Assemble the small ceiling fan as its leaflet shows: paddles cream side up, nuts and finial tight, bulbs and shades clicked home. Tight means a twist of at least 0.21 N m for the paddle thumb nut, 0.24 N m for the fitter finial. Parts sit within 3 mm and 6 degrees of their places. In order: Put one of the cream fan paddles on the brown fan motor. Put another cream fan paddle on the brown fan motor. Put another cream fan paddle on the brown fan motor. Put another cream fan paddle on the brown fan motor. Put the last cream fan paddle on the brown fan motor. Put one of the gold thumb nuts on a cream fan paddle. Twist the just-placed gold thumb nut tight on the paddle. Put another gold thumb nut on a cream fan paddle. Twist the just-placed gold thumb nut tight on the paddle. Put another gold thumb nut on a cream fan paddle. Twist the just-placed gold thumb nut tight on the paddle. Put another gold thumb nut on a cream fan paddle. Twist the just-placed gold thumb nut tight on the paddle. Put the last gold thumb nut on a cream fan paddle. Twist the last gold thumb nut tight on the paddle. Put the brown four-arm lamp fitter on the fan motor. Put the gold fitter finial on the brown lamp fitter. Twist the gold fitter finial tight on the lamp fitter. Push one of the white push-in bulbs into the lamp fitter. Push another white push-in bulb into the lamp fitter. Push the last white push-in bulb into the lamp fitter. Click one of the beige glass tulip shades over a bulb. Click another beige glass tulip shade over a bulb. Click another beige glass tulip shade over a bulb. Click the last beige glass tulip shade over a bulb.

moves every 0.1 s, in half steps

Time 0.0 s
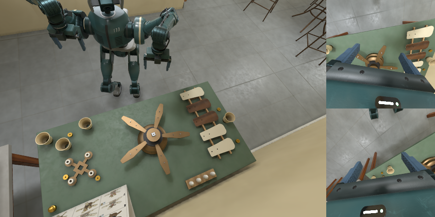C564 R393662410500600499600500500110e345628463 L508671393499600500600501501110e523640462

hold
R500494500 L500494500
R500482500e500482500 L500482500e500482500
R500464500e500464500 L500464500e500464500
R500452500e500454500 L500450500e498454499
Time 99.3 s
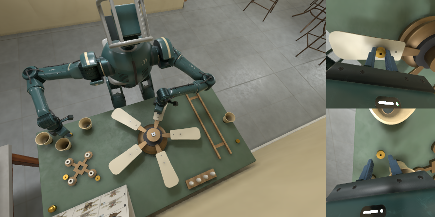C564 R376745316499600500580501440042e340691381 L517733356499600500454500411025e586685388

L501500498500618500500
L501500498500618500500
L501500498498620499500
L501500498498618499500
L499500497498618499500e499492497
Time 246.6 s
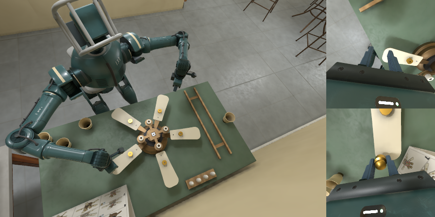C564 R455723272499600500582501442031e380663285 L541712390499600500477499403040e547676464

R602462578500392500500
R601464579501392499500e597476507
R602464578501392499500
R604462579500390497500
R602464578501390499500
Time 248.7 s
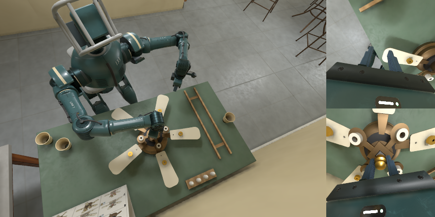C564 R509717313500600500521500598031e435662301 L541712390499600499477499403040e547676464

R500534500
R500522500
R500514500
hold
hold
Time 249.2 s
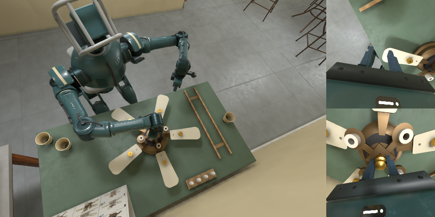C564 R509721313500600499521501598031e435665300 L541712390499600499477499403040e547676464

R501504499500546500500
R501504499500594500500
R501504499500616500500
R503504500500620500500
R501504501500618500500e502486504
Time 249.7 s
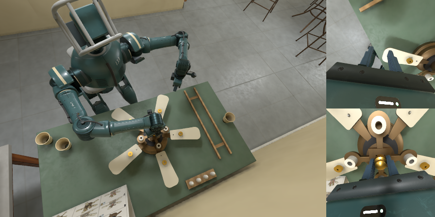C564 R509721313500600499587500549031e435664300 L541712390499600499477499403040e547676464

R501504501500618500500
R501504501500620500500
R503504500500620500500
R503504500500618500500
R503504500500618500500
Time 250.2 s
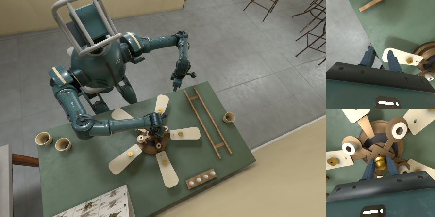C564 R509721313500600499585499447031e435660301 L541712390500600499477499403040e547676464

R503504500500620500500e500484506
R503504500500620500500
R503504500500618500500
R503504500500618500500
R503504500500618500500
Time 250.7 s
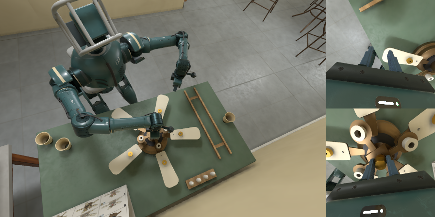C564 R509721313500600499495499400031e435657302 L541712390499600499477499403040e547676464

R503504500500620500500
R503504500500620500500e506482511
R503504500501620499500
R503504500501620499500
R504504498500618500500
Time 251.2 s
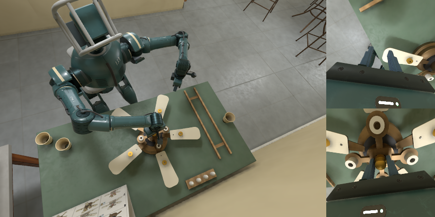C564 R509721313500600499410499456031e436653305 L541712390499600499477499403040e547676464

R504504498500620500500
R503504497500620500500
R501504499500620500500
R501504499500620500500e505474518
R501504499500620500500
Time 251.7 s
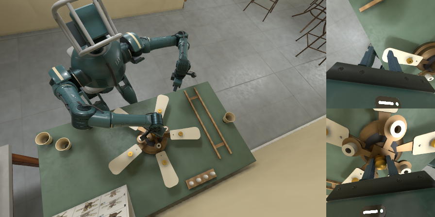C564 R509721313500600499418500557031e437648308 L541712390499600499477499403040e547676464

R501502499500610500500
R501502499500572500500
hold
hold
hold
R500500500
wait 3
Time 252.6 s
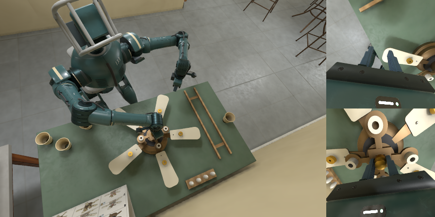C564 R509721313500600499449501586031e437645310 L541712390499600499477499403040e547676464

R500500500500500500510
hold
hold
hold
R500500500500482500500
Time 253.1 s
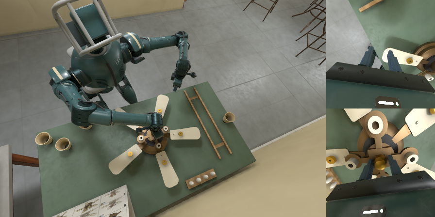C564 R509721313500600499448501585041e437645310 L541712390499600499477499403040e547676464

R501502499500436500500
R501502499500398500500
R501502499500380500500
R500500500500378500500
R500500500500376500500
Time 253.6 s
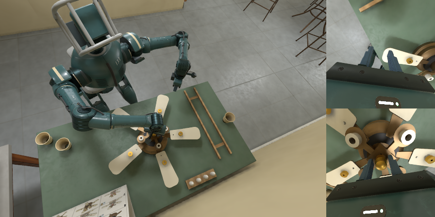C564 R509721313500600499400500507041e437650307 L541712390499600499477499403040e547676464

R500500500500378500500
R499500499500378500500
R500500500500378500500e498514493
R499500501500376500500
R501500501500378500500
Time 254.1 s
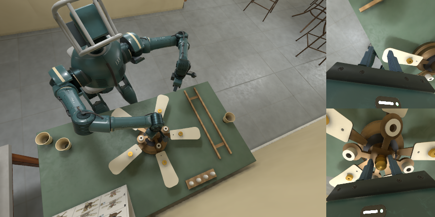C564 R509721313500600499450499414041e436654304 L541712390499600499477499403040e547676464

R500500500500378500500
R500500500501378499500
R500498500501378499500
R500500500500378500500e498510496
R500500500500378500500
